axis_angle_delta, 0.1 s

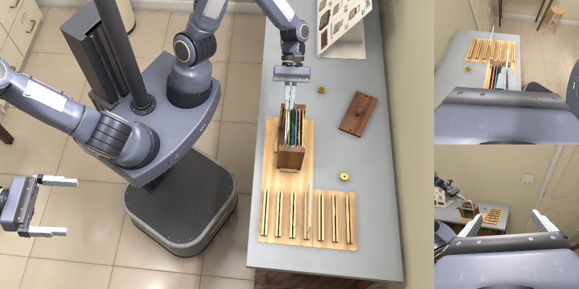R 229 -433 1313, 78 59 -21, 62 -77 16, 110. L 407 223 1052, 40 -69 -60, -86 -51 0, 2. Base. Camera 731 -474 2169, -33 36 -87, 80 60 -6

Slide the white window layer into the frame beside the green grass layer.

right position: 0.0 0.0 0.0
left position: 0.1 -0.1 -3.5; rotation: 0.69 0.41 -0.60 0.1; gripper: 0.0
base: 0.0 0.0 0.0
